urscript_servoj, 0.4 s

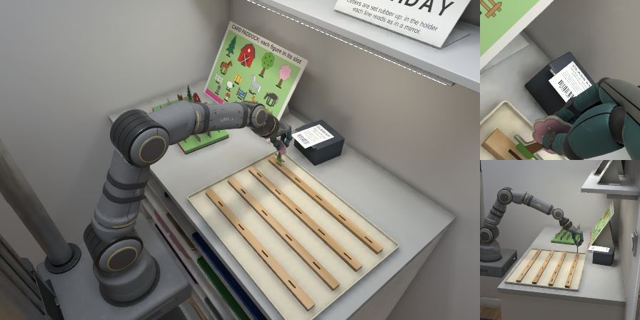R joints 0 20 7 95 -16 25 19, 597 52 89, 9 0 -100, 100 -2 9, 0, tips 13 34 104, 18 45 105, 4 45 106. Torso joints 455. Base. Camera 36 -516 769, 43 59 -68, 80 -60 -1
servoj([0.0063, 0.3405, 0.1263, 1.6510, -0.2849, 0.4322, 0.3269])
rq_move(255)
set_thumb([0.013, 0.034, 0.104])
set_index([0.018, 0.045, 0.105])
set_middle([0.004, 0.045, 0.106])
set_torso([0.455])
set_base([0.000, 0.000, 0.0000])

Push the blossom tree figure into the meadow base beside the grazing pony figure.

servoj([-0.0005, 0.3285, 0.1273, 1.6470, -0.2851, 0.4494, 0.3321])
set_thumb([0.014, 0.048, 0.099])
set_index([0.017, 0.037, 0.102])
set_middle([0.004, 0.040, 0.103])
